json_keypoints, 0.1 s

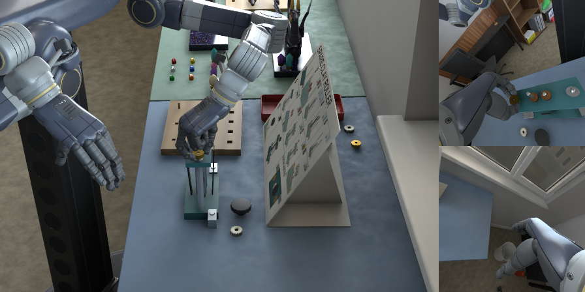R 362 -471 387, 0 0 -100, 100 0 0, 96, tips 15 -12 123, 21 106 124, 4 106 125, -13 107 122, -28 104 102. L 362 -95 183, 1 0 -100, 70 71 1, 18, tips 16 -30 124, 23 -63 125, 6 -64 125, -10 -41 57, -22 -41 52. Base. Camera 1014 -1256 1100, -38 73 -56, 90 44 -3
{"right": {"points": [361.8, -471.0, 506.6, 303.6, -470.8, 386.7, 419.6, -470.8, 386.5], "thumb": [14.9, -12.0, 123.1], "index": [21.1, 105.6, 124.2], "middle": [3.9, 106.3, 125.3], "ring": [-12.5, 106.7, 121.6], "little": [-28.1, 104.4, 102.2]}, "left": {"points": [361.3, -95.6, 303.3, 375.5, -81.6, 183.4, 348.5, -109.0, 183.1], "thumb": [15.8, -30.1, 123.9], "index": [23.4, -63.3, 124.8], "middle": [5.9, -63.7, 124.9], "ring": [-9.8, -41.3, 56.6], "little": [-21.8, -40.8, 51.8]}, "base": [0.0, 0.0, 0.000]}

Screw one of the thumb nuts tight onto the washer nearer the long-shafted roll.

{"right": {"points": [362.0, -471.2, 506.2, 303.7, -470.9, 386.3, 419.7, -470.9, 386.1]}, "left": {"points": [363.1, -96.8, 303.7, 374.2, -92.8, 183.7, 351.2, -100.0, 183.7], "thumb": [14.8, -34.1, 122.9], "index": [23.5, -61.3, 123.8], "middle": [5.9, -60.7, 123.9], "ring": [-9.8, -42.0, 56.0], "little": [-21.3, -40.5, 51.8]}, "base": [0.0, -0.1, 0.000]}
